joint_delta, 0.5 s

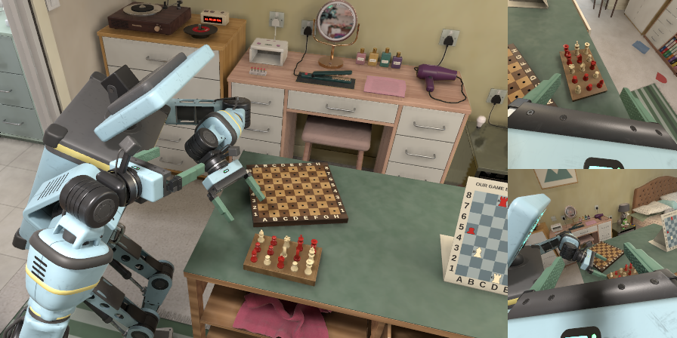R joints 58 81 33 122 -44 67 -8, 325 -298 1336, 51 84 -19, 86 -50 7, 110. L joints 116 8 -77 117 -136 80 68, 457 -135 1073, 62 -53 -58, -65 -76 0, 110. Torso joints 397. Base. Camera 506 -989 1848, -3 80 -60, 100 5 2

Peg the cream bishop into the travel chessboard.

R501502501502500498502500 L500502501504500502502500 B528469528
